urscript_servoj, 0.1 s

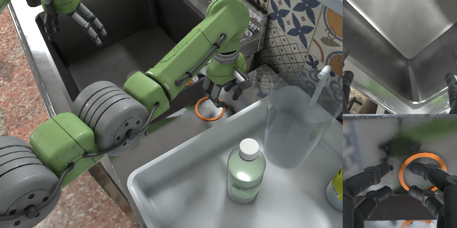R joints 28 34 33 30 140 119 -23, 590 -464 48, 0 0 -100, -71 71 0, 24, tips 18 -20 147, 18 20 146, -18 20 146, -18 -20 146. L joints -23 49 28 32 127 139 -120, 634 -42 171, 0 0 -100, 0 -100 0, 126, tips 18 74 147, 18 -74 147, -18 -74 147, -18 74 147. Torso joints 653. Camera 92 -543 692, 52 26 -81, 27 -95 -13
servoj([0.4825, 0.5929, 0.5768, 0.5170, 2.4428, 2.0684, -0.3970]) # right
rq_move(207) # right
set_thumb([0.018, -0.020, 0.147]) # right
set_index([0.018, 0.020, 0.146]) # right
set_middle([-0.018, 0.020, 0.146]) # right
set_ring([-0.018, -0.020, 0.146]) # right
servoj([-0.4068, 0.8585, 0.4851, 0.5507, 2.2110, 2.4283, -2.0940]) # left
rq_move(0) # left
set_thumb([0.018, 0.074, 0.147]) # left
set_index([0.018, -0.074, 0.147]) # left
set_middle([-0.018, -0.074, 0.147]) # left
set_ring([-0.018, 0.074, 0.147]) # left
set_torso([0.653])

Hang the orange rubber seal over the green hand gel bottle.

servoj([0.4597, 0.4538, 0.6807, 0.5874, 2.4088, 2.1288, -0.4089]) # right
servoj([-0.4071, 0.8600, 0.4820, 0.5510, 2.2129, 2.4255, -2.0919]) # left
